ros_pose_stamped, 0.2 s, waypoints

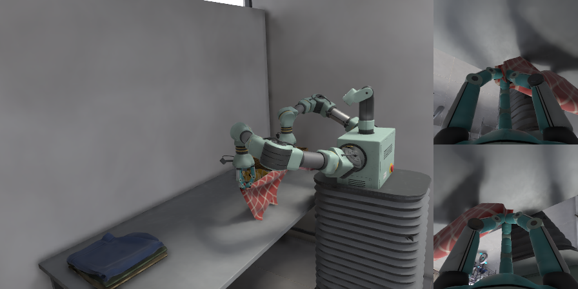R 419 -6 982, 0 0 -100, -86 -52 0, 1, tips 0 -9 146, 7 3 145, -7 5 146. L 408 408 982, 0 0 -100, 88 -48 0, 2, tips 0 7 145, 10 -7 146, -6 -5 145. Base. Camera -368 1459 1492, 64 -73 -24, -76 -64 -8
right_pose: {position: {x: 0.4186, y: -0.0060, z: 0.9817}, orientation: {x: 0.871, y: -0.491, z: 0.001, w: 0.001}}
right_gripper: {position: 0.0008}
right_thumb: {thumb_x: 0.0000, thumb_y: -0.0086, thumb_z: 0.1463}
right_index: {index_x: 0.0074, index_y: 0.0027, index_z: 0.1446}
right_middle: {middle_x: -0.0067, middle_y: 0.0055, middle_z: 0.1459}
left_pose: {position: {x: 0.4085, y: 0.4081, z: 0.9818}, orientation: {x: -0.860, y: -0.510, z: 0.001, w: 0.001}}
left_gripper: {position: 0.0019}
left_thumb: {thumb_x: 0.0000, thumb_y: 0.0068, thumb_z: 0.1450}
left_index: {index_x: 0.0100, index_y: -0.0071, index_z: 0.1459}
left_middle: {middle_x: -0.0058, middle_y: -0.0052, middle_z: 0.1447}
base: {forward: 0.0000, left: 0.0000, turn_left: 0.000}

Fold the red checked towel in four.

right_pose: {position: {x: 0.4409, y: -0.0056, z: 0.9635}, orientation: {x: 0.871, y: -0.491, z: 0.002, w: 0.001}}
right_gripper: {position: 0.0441}
right_thumb: {thumb_x: 0.0000, thumb_y: 0.0236, thumb_z: 0.1212}
right_index: {index_x: -0.0293, index_y: -0.0171, index_z: 0.1086}
right_middle: {middle_x: 0.0296, middle_y: -0.0172, middle_z: 0.1074}
left_pose: {position: {x: 0.4307, y: 0.4088, z: 0.9625}, orientation: {x: -0.860, y: -0.510, z: -0.001, w: 0.000}}
left_gripper: {position: 0.0417}
left_thumb: {thumb_x: 0.0000, thumb_y: -0.0236, thumb_z: 0.1213}
left_index: {index_x: -0.0271, index_y: 0.0153, index_z: 0.1084}
left_middle: {middle_x: 0.0277, middle_y: 0.0156, middle_z: 0.1094}
base: {forward: 0.0000, left: -0.0001, turn_left: 0.000}
